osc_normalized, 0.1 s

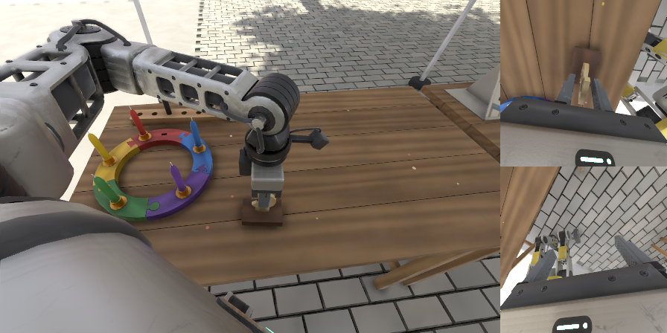R 306 -352 287, 0 0 -100, 0 -100 0, 110. L 320 139 88, 0 0 -100, -87 -50 0, 32. Base. Head 31 50. Camera 106 40 457, 55 33 -77, 52 -85 0

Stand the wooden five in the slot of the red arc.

[0.000, 0.000, 0.000, 0.000, 0.000, 0.000, -1.00, 0.000, -0.001, 0.004, 0.000, 0.000, 0.000, 1.00, 0.000, 0.000, 0.000, 0.000, 0.000]
